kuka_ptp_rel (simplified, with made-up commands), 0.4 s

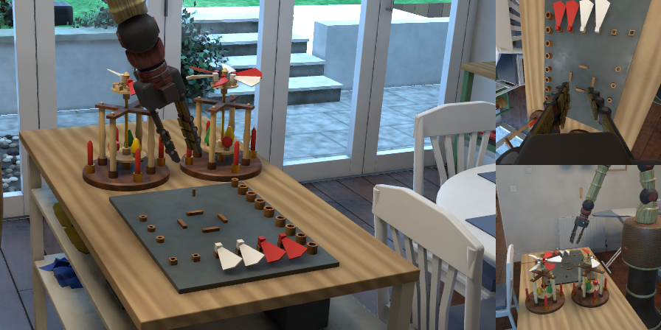R joints 17 12 41 105 92 4 -17, 564 -142 1008, 38 -4 -92, -93 1 -38, 37. Torso joints 381. Base. Camera -308 -1543 1561, 56 75 -33, 81 -58 5

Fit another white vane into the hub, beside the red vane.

PTP_REL {A1 11.72, A2 16.05, A3 -9.87, A4 -2.91, A5 -10.35, A6 4.63, A7 -0.27}
